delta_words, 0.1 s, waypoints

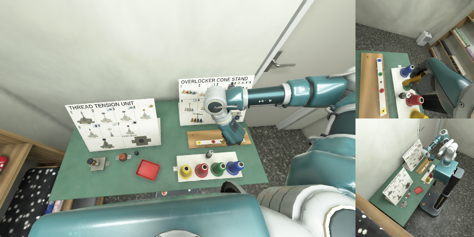R 211 514 201, 1 100 1, 81 0 -59, 10, tips 15 34 124, 24 58 125, 7 61 125, -10 42 56, -22 42 51. Base. Head -5 60. Camera 759, 0 87 50, 100 0 0

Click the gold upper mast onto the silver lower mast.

R left 37 down 3 near 25 tipnear 1 cw 3 close 10t501511497i499495499m500494497r500501499l500500500 B500500500 E500499
